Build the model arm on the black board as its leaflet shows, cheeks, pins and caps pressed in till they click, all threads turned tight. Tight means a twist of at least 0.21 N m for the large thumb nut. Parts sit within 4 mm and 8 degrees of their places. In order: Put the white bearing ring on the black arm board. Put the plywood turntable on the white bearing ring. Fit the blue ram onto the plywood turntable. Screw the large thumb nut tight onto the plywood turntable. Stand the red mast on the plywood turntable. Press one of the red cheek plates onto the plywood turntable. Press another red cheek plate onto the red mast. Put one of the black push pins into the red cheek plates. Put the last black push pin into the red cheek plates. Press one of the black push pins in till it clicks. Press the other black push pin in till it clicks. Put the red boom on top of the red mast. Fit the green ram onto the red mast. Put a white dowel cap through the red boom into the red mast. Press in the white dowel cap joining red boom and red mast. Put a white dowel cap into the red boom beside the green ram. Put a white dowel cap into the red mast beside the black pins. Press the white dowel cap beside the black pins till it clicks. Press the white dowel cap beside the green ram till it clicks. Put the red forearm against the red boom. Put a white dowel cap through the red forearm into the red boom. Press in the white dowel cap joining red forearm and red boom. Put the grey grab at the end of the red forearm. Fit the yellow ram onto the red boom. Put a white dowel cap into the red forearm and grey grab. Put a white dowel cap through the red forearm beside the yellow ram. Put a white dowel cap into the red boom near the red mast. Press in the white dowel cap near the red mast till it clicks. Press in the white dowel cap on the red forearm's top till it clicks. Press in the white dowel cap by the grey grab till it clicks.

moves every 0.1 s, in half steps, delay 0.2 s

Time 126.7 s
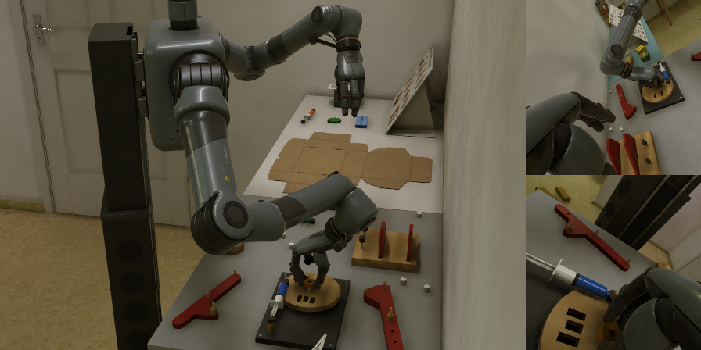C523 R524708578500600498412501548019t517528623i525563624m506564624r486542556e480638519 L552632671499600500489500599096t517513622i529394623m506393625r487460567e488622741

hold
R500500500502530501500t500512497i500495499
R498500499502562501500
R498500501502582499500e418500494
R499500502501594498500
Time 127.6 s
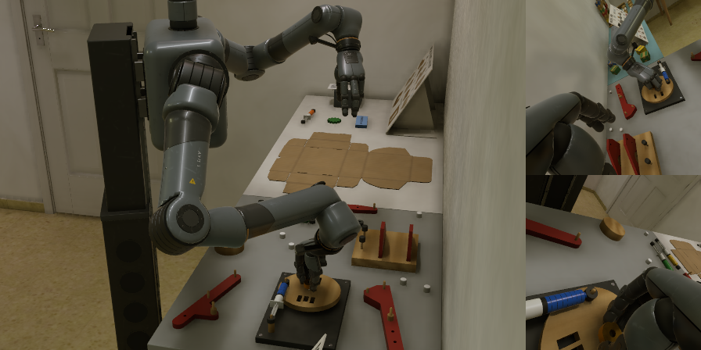C523 R523708579499600499481500598019t516528623i525563625m506564624r486542556e452638520 L552632671499600500489500599096t517513622i529394623m506393625r487460567e488622741

R502500501501586498500
R502500501501570498500
R502500501500542500500
hold
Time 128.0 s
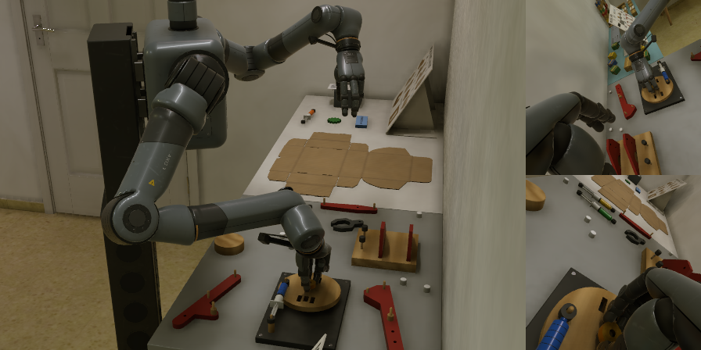C523 R523708579499600500548500588020t516528623i525564625m506564624r486542556e431641534 L552632671499600500489500599096t517513622i529394623m506393625r487460567e488622741

hold
R502502501t501508498i500497499m500495498
R503502503499500498500t500503500i500499500m500499500
R500502521t500499500i500501500m500501500
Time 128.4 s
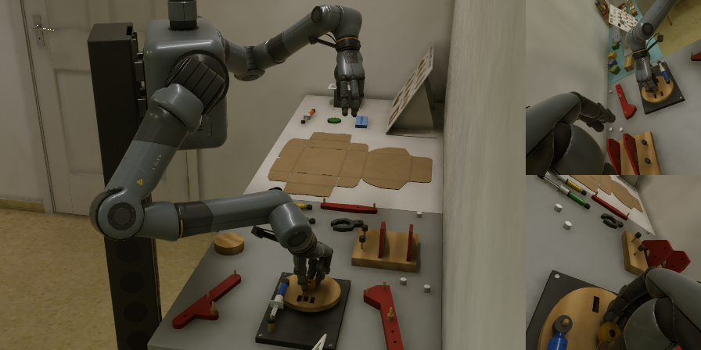C523 R523708579499600500558500581020t516528623i525563625m506564624r486542556e429641536 L552632671499600500489500599096t517513622i529394623m506393625r487460567e488622741

R498502539500498500500i500502500m500502500
R506502548t501501499i500503500m500503500e509522526
R518500543t501504499i500503500m500503500 L501500502
R535498528t499504499i501507500m500506500r500499502
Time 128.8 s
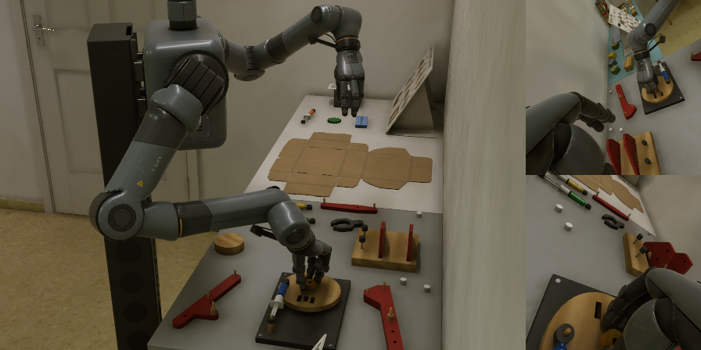C523 R523708583499600499558501581030t516519624i525564625m506565624r486542556e430644539 L552632670499600500489500599096t517513622i529394623m506393625r487460567e488622741

R546500506r500499505
R542500479r500500506
R523502459t495498500r500499506
R497502455r500499505
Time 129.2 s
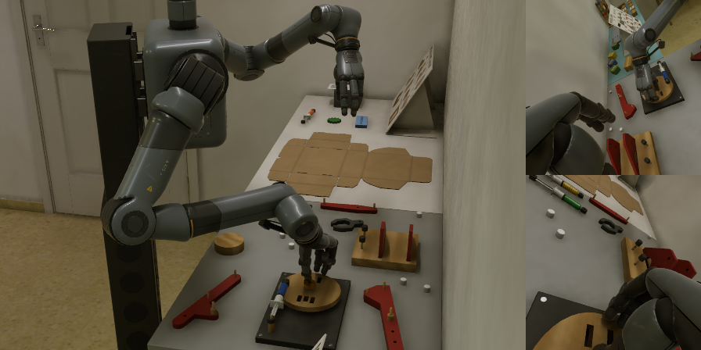C523 R530708588500600500558500581030t520524623i526571625m506571624r487541560e437648540 L552632671499600500489500599096t517513622i529394623m506393625r487460567e488622741

R476502463t497494500r500499504
R464502481t499493501 L498498499
R460504500t501492501
R466502521t503495501 L499500502
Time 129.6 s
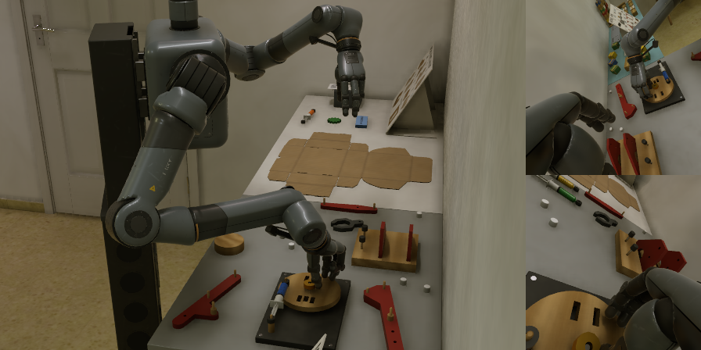C523 R530708581500600500558500581030t514526623i526572625m506572624r487540565e435645537 L553632671499600500489500599096t517513622i529394623m506393625r487460567e488622741

R475500532t505498500e480502523
R495500538t505503500
R515500540t503505500
R535500523t501507500
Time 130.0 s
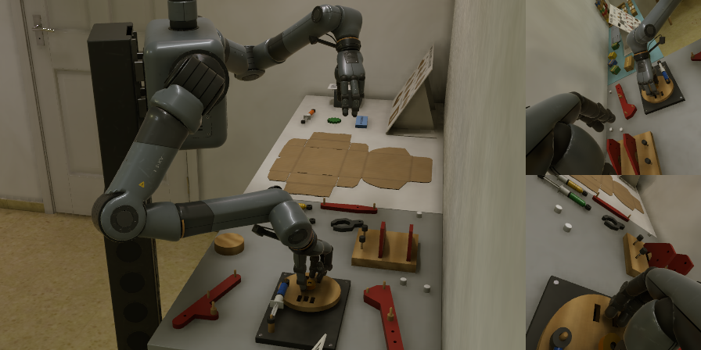C523 R523708584500600500558500581041t516514624i526572625m506572624r487541566e429644540 L552632671499600500489500599096t517513622i529394623m506393625r487460567e488622741

R545500503t499508500
R541500477t496508499
R526502458t493503499
R499504456t494498500
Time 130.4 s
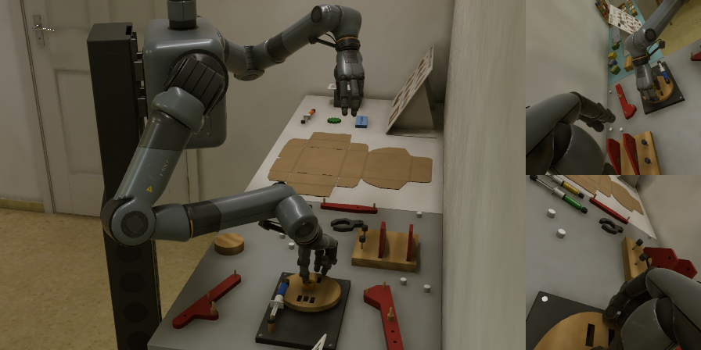C523 R529708589499600500558500581035t523521624i526572625m506572624r487541566e435648541 L552632671499600500489500599096t517513622i529394623m506393625r487460567e488622741

R478504464t495494501
R462502480t497492501 L496498499
R459502498t500491501e464484508
R465502519t504493501
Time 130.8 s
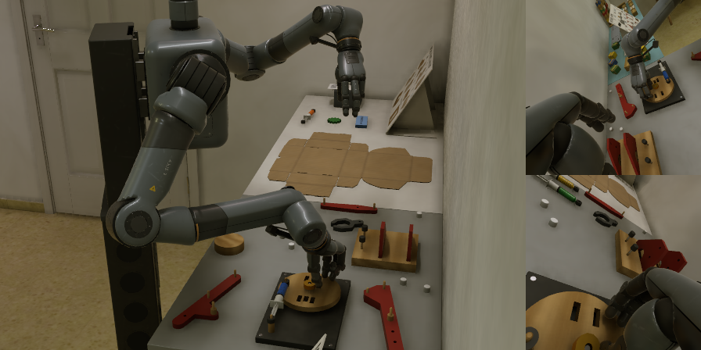C523 R530708580500600500558500581028t513527622i526572625m506572624r487541566e433644537 L553632671499600500489500599096t517513622i529394623m506393625r487460567e488622741

R475500532t506497501
R494500540t506501501
R515500540t505505500
R534500525t502507500
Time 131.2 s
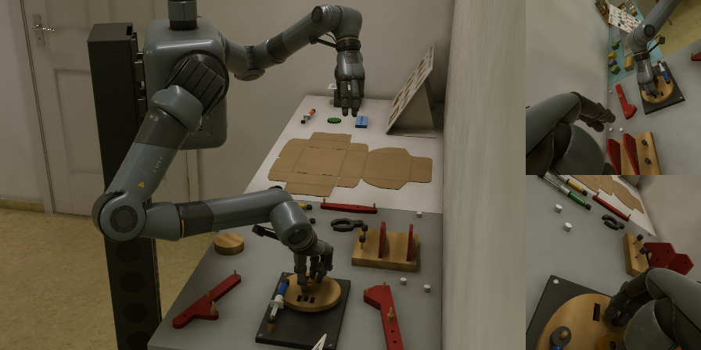C523 R524709583500600500558501581041t513514624i526572625m506572624r487541566e429643539 L552632671499600500489500599096t517513622i529394623m506393625r487460567e488622741

R544500505t500509499
R540500479t496508499
R526502458t494504499
R500504454t494499500
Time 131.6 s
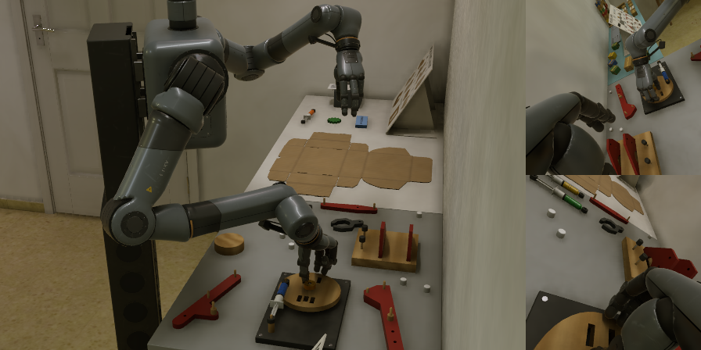C523 R530708588500600500558500581033t523523624i526572625m506572624r487541566e436648541 L552632671499600500489500599096t517513622i529394623m506393625r487460567e488622741

R478504462t495495501
R462502480t497492501e467480498
R457502497t499490502
R463502520t503492501
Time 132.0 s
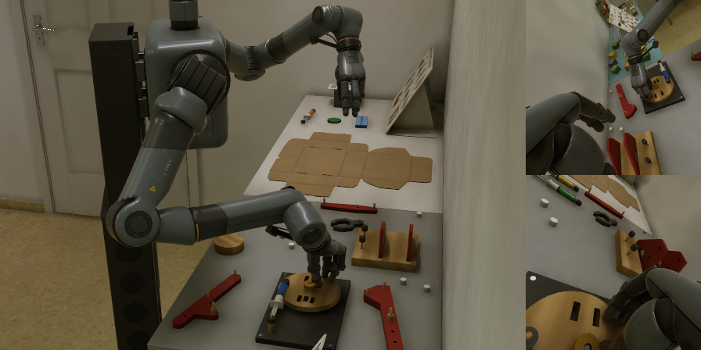C523 R530708580500600500558500582027t514528622i526572625m506572624r487541566e433645538 L553632671499600500489500599096t517513622i529394623m506393625r487460567e488622741

R477502535t506497501
R496502541
R515500538t505505500
R532500525t503508500
